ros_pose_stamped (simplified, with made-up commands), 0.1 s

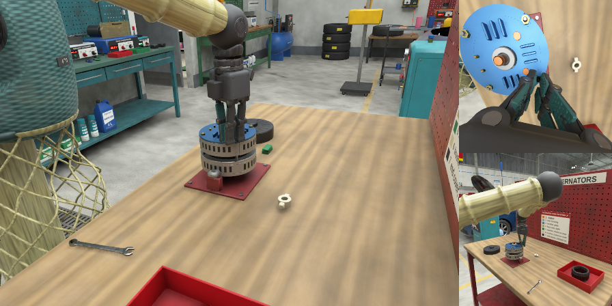R 735 -269 149, 1 0 -100, 66 -75 1, 9. Camera 802 -954 424, -10 90 -42, 100 9 -4
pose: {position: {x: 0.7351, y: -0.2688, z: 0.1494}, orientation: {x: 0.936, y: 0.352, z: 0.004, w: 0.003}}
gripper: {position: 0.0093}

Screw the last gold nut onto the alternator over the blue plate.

pose: {position: {x: 0.7354, y: -0.2708, z: 0.1480}, orientation: {x: 0.900, y: 0.436, z: 0.001, w: 0.005}}
gripper: {position: 0.0194}
